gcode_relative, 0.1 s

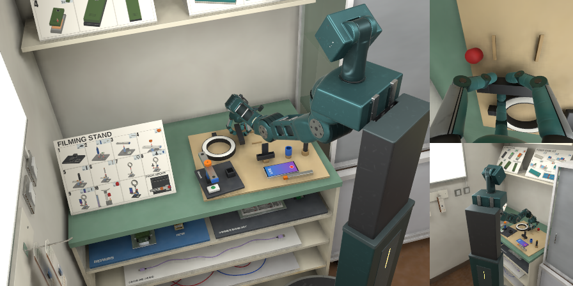R 660 -217 46, 11 -9 -99, -42 90 -13, 25, tips 0 -18 150, 16 9 150, -23 13 153. Base. Camera -513 991 1375, 58 -51 -64, -71 -70 -7

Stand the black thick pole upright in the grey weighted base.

G91 G1 X0.7 Y3.7 Z7.8 A-2.6 B-2.1 C0.5 S10.0
M100 (index) 1.1 0.6 0.6
M100 (middle) -1.1 0.6 0.6
